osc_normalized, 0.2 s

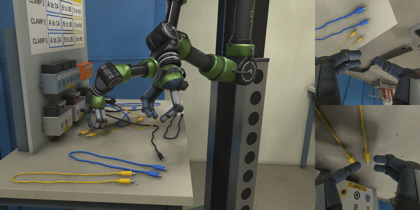R 541 -81 35, 19 5 -98, -27 96 0, 26, tips 0 -22 129, 12 21 131, -12 21 131. L 464 346 182, 34 7 -94, -27 96 -3, 26, tips 0 22 130, 12 -21 131, -12 -21 131. Base. Camera 778 987 405, -43 -87 -25, -90 44 1

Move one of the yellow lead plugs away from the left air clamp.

[-0.003, -0.001, -0.003, 0.000, 0.000, 0.000, 0.58, 0.000, 0.000, 0.000, 0.000, 0.000, 0.000, 0.000, 0.000, 0.000, 0.000, 0.000, 0.000, 0.000, 0.000, 0.000, 0.60, 0.000, 0.000, 0.000, 0.000, 0.000, 0.000, 0.000, 0.000, 0.000, 0.000, 0.000, 0.000]
